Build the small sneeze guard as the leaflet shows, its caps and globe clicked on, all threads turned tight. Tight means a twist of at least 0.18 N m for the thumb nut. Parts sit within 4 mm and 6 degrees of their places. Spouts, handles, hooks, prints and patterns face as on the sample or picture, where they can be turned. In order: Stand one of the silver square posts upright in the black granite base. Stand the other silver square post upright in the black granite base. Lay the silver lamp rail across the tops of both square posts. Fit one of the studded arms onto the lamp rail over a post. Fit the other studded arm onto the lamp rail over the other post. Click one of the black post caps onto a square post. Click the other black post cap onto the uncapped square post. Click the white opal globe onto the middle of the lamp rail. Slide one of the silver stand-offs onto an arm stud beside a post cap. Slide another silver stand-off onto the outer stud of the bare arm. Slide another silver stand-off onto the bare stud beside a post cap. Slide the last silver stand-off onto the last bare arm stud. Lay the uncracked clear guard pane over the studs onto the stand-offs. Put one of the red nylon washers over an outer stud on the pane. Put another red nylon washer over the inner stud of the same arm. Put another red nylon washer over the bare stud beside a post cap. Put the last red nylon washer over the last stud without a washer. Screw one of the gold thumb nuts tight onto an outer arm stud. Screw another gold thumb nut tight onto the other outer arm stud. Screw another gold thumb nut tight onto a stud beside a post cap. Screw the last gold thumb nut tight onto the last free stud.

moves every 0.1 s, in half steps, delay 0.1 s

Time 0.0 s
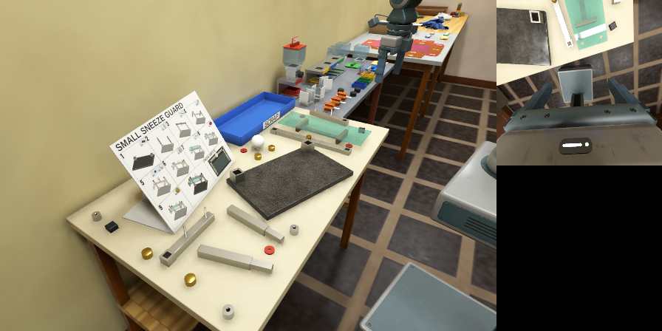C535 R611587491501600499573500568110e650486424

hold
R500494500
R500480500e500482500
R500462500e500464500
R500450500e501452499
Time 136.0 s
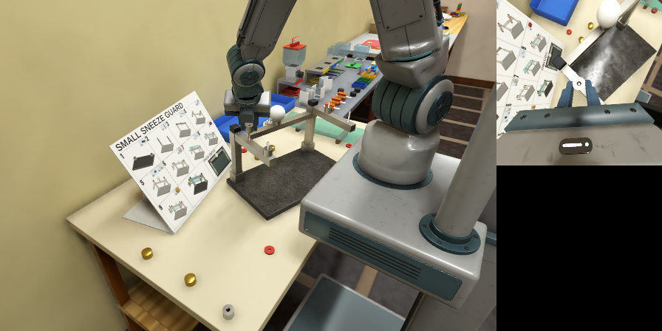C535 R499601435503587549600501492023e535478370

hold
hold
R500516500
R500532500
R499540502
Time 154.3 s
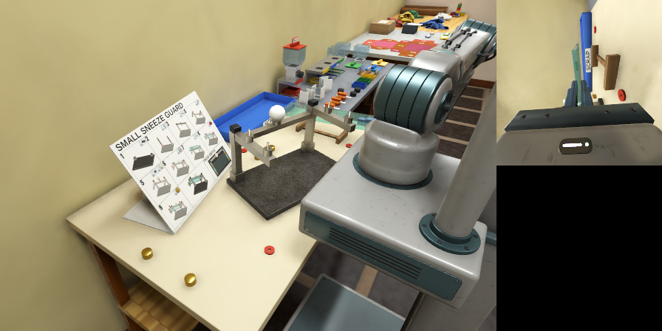C535 R604634517415502553502600499006e644549455

R494392491502464504500
R492394487502464501500
R488398482502464501500
R483406476502464504500
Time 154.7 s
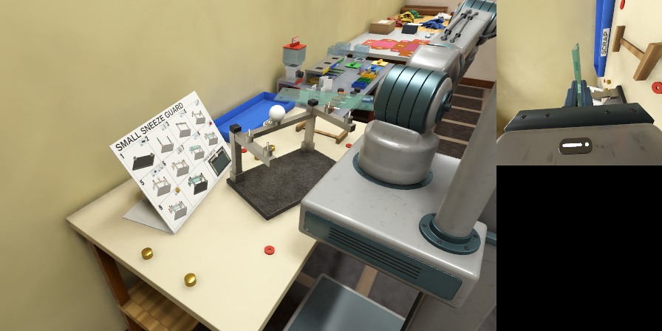C535 R603615515405501532501600500006e640538456

R472416463502462504500
R462426454500462503500
R452438439500464503500
R442452430500464503500
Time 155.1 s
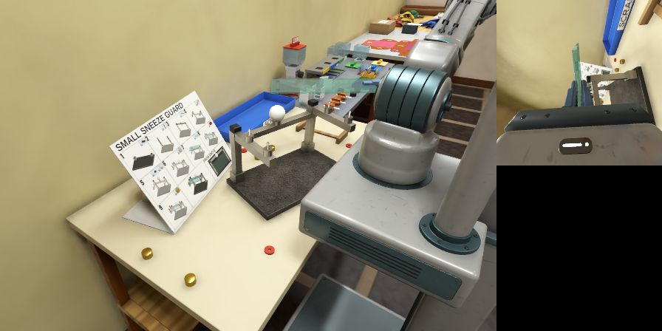C535 R596596507400501501502600501006e632524456

R437468422502464504500
R433480419502462504500
R431494417500462503500
R433506418500462503500
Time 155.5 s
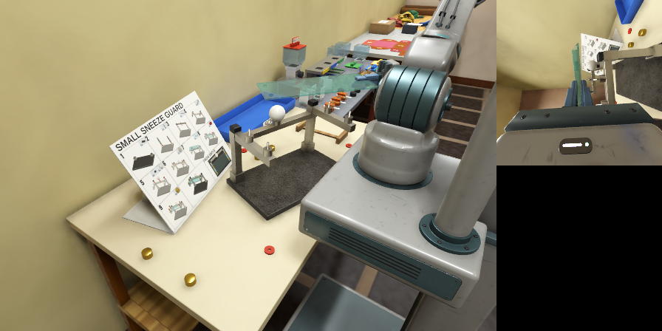C535 R583590491403501475501600502006e625516457

R434516417499464504500
R435522418499464504500
R445520432498470503500
R460514452499478502500
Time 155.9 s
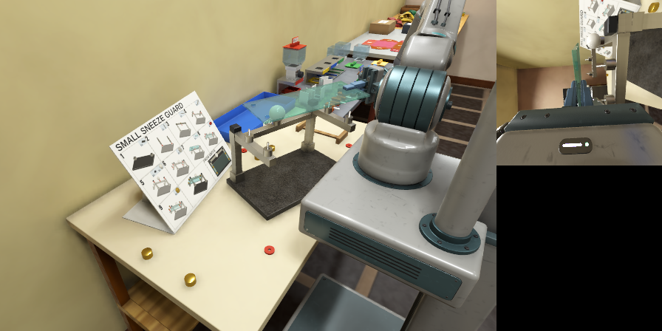C535 R570593474413501450500600503006e618515461

R478508472500488503500
R489504485499494504500
hold
hold
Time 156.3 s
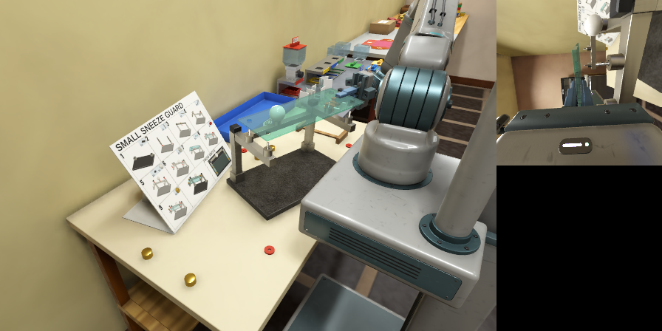C535 R566595469418501443499600503006e616516462

hold
R500514500497500505500
R499528502
R500530503497498505500
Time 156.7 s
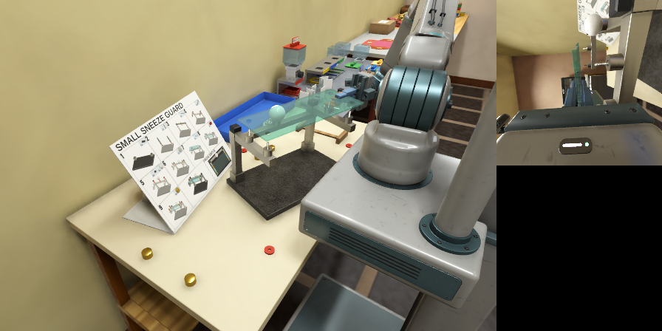C535 R566596469418500443498600503006e616517462

R499524502
R498520499498500503500
R500518500
R500512500
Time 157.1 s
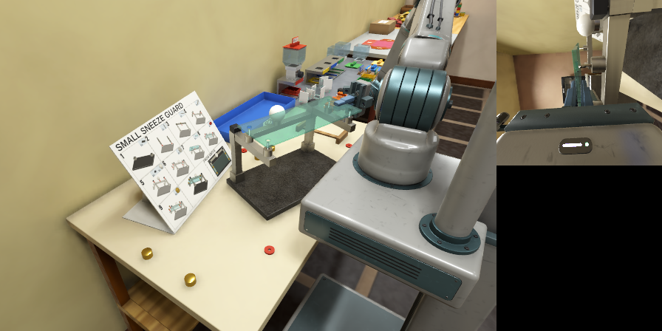C535 R565602469418499442497600502006e617523465

hold
hold
hold
R500502500
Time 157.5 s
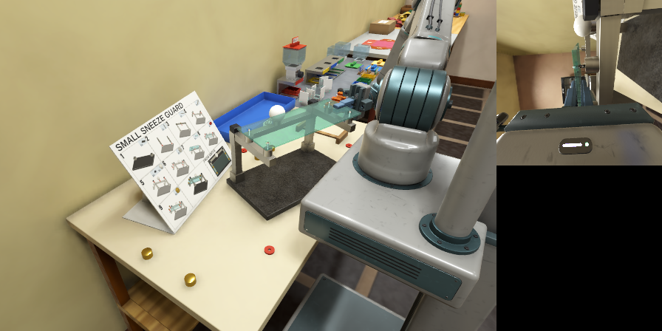C535 R565604469418499443497600502006e617524466

R500508500
R500514500
R500512500
R500508500
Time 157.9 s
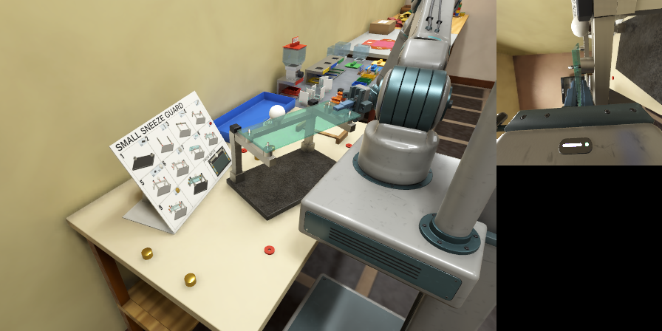C535 R565606469418499443497600502006e618526466

hold
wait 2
R500498500
R500498500498500499510
hold
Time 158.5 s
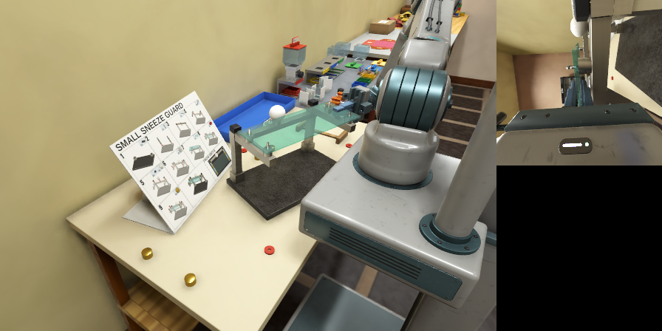C535 R566606469418499443497600502006e618527467

hold
hold
hold
hold
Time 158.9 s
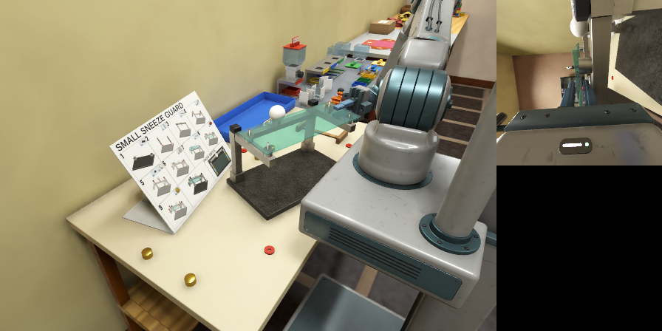C535 R566606469418499443497600502016e618526467

R521500515
R543502530
R557502540
R557504540504500498526
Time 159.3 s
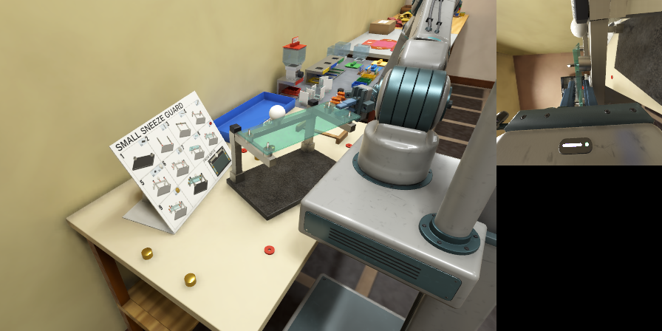C535 R571606473418499443497600502016e620529467

R544518538514498488500
R529534535524498476500
R519546533533496467500
R519552533538496463500
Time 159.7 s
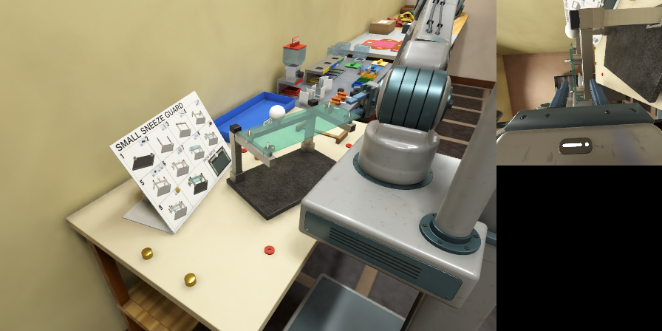C535 R580611481419515443508599513042e619528467

R519554533541496463500
R519554535539496462500
R521554537539494462500
R521554537538494460500
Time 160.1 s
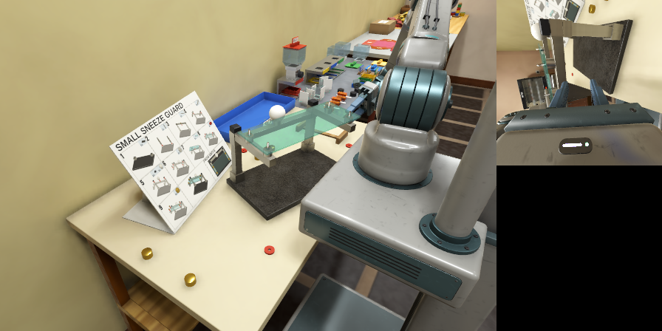C535 R584622488430550449532586540042e613521466

R522552538539494459500
R522550538539492459500
R524548539536490459500
R524550539536492459500
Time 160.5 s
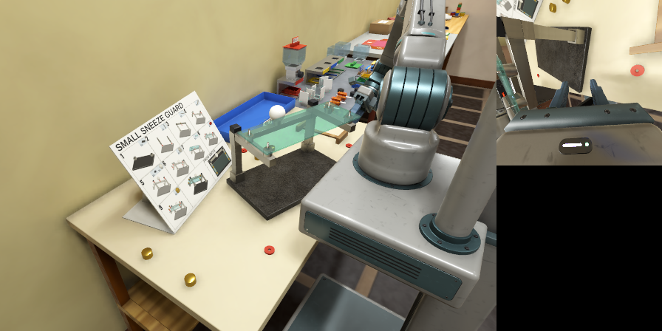C535 R588633496451579463550560562042e605515466

R524548539536492459500
R524546539537490458500
R526544540534490458500
R524542539532490461500
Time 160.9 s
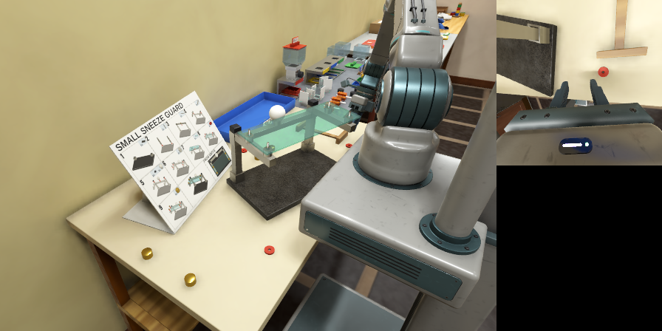C535 R593642503475595480558531575042e598512467

R520530531526492470500
R512520521518496478500
R508510510511498488500
R502506504505498493500
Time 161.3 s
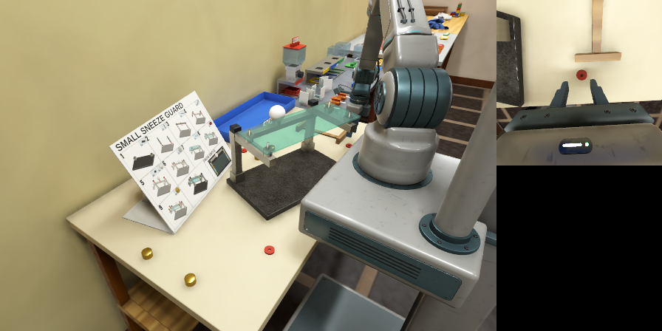C535 R597649509498600498557502582042e587513469

hold
hold
R500500500
hold
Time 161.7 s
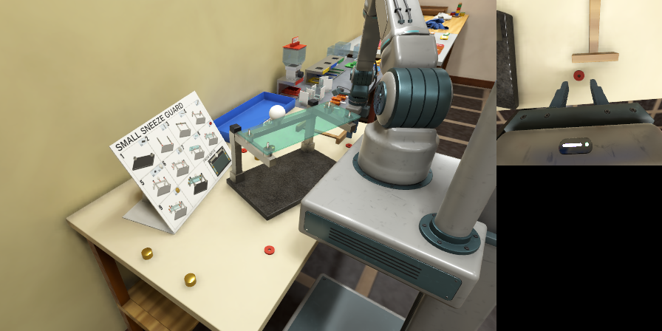C535 R597649510500600500557500582042e586513469

R500502500
R500516500
R501534498
R501544498502502501500
R501544498
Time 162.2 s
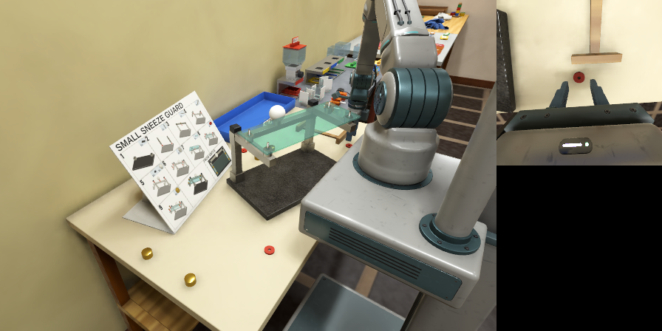C535 R597654509500600500557500582042e586515471

R500538500
R498534499
R500520500
R500508500
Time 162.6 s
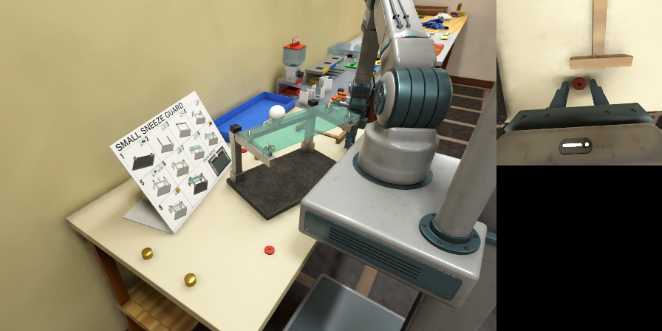C535 R597662509500600500558500582042e588522474

hold
R498500499500500500460
hold
hold
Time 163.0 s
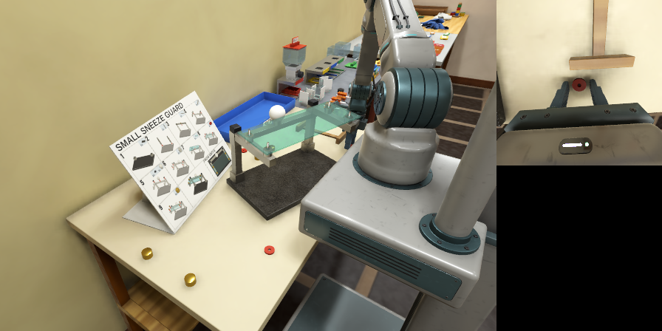C535 R597662509500600500558500582026e588522474

hold
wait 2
R498470496
R494438491500502500500
R487410476500508500500e475422458
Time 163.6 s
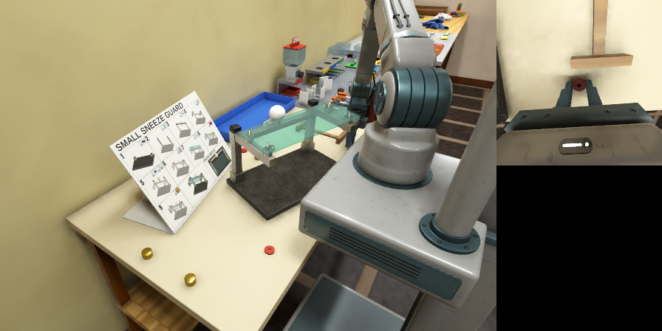C535 R597656508500600500558500582026e587517472

R480402462500514500500e469412447
R476396454502518501500e469406437
R474394453500518503500
R476396451499518502500
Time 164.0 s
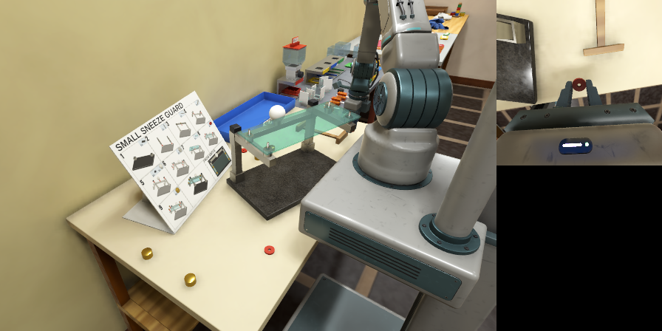C535 R592635500499600502567499575026e581498459

R474396453499518502500
R473396452500518500500
R474398450502518501500
R470404445500518503500
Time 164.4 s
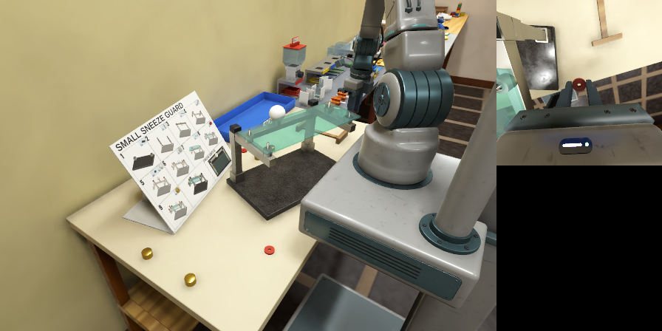C535 R587614490499600503576499565026e575482440

R466414434500518503500
R457432421499518502500
R452452412499518502500
R459468422499516502500
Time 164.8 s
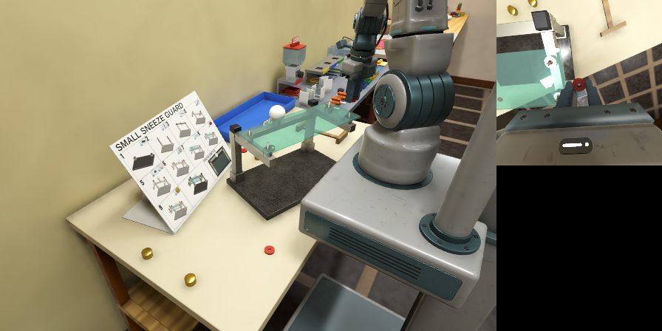C535 R579599475498600503584500555026e573471418

R470478442499512502500
R483488466
R490494483500502500500
hold
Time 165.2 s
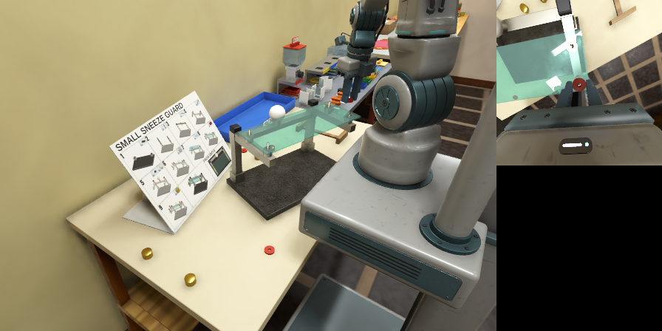C535 R574596466498600503587500550026e574469408

hold
hold
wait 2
R507516490
R512534479
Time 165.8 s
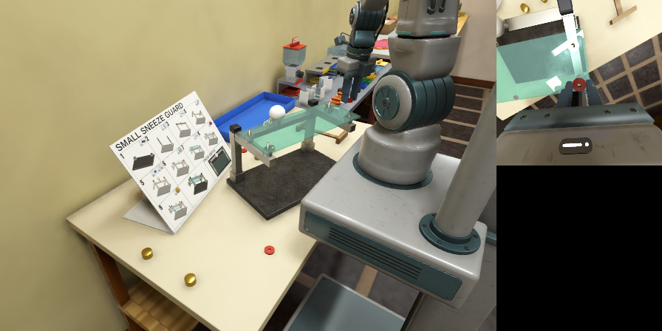C535 R574596466498600504587500550026e574469408

R511538481
R507530490
R502524497
R500518500
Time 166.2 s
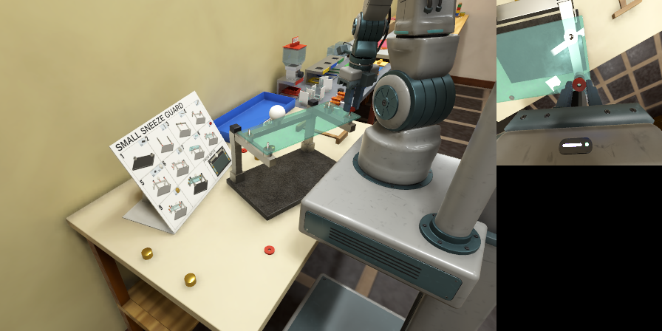C535 R576603463498600504587500550026e573470413

R499510502
hold
hold
hold
R500506500
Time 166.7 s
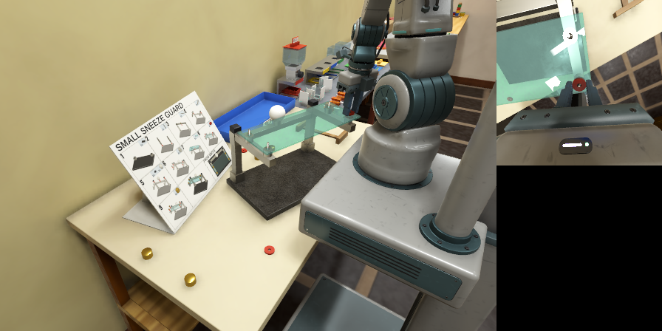C535 R576605463498600504587500550026e572471415

R500510500
R500508500
hold
hold
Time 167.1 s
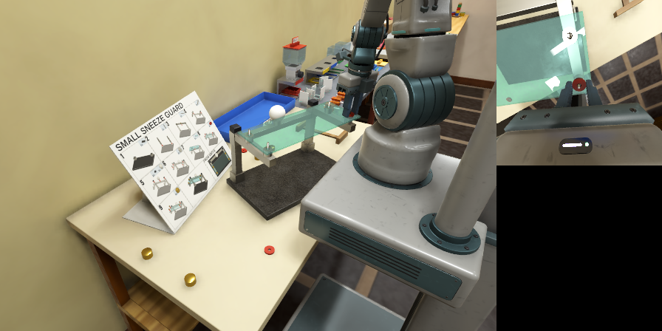C535 R576606463498600504587500550026e572471417

R500500500500500500515
hold
hold
hold
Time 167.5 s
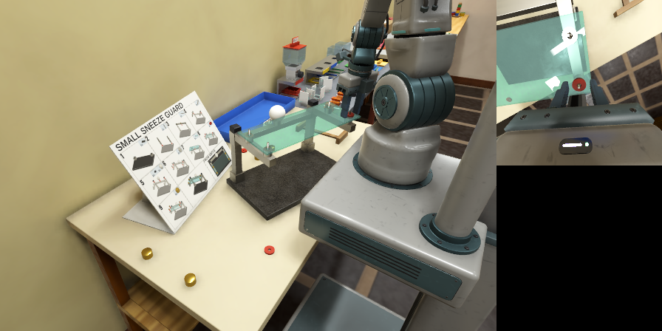C535 R576606463498600504587500550041e572471417

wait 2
R499472509
R496448524502502501500
R492446560504506501500
R488462594506510499500
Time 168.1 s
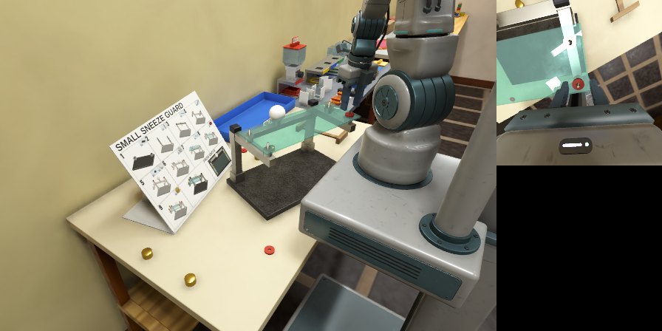C535 R575599466497600504587500549041e573470412

R484478616507512500500
R485490619508512503500
R484508616509512501500
R486528615509512501500
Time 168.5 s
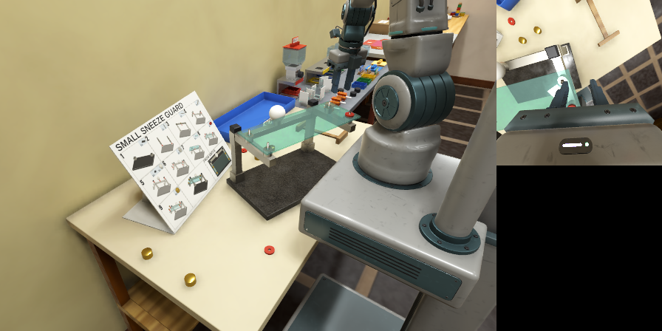C535 R572596492498599510591498541041e569474425

R485550609509510501500
R486560603510510502500
R487566598510510502500
R487570598509512504500
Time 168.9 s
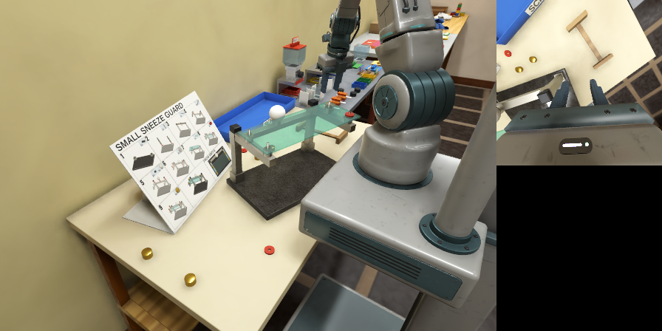C535 R570606512497599515594497534041e565482439

R489570600508512503500
R487570598508512503500
R487570598510510502500
R488570597510510502500
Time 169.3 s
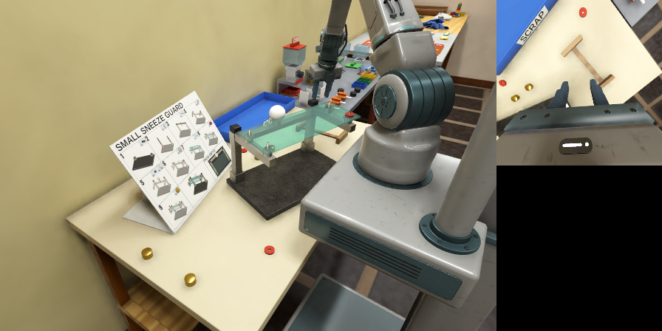C535 R567620532497598520596497526041e563497456

R490566598510510502500
R488564601509512504500
R486562603509512504500
R486560603508510503500
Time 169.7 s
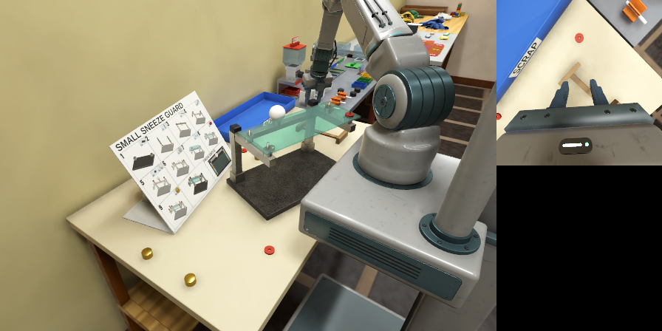C535 R564634552497596526598498519041e561515469

R487558606508510503500
R486554603509510504500
R491544586509508504500
R493532566508506503500
